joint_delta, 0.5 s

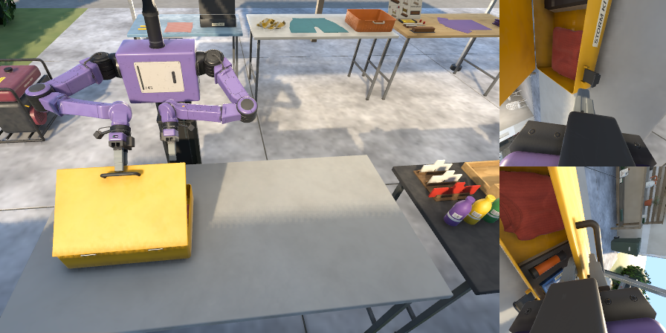R joints 85 43 91 117 -116 -93 19, 583 -114 280, 77 -1 -63, 63 -1 77, 25. L joints 65 33 89 131 -117 -119 44, 425 41 173, 67 -1 -74, -74 1 -67, 0. Torso joints 820. Base. Camera 1343 246 999, -71 11 -70, 12 99 3

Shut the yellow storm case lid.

R459515446555382495578499 L500500500500500500500501 B500500500
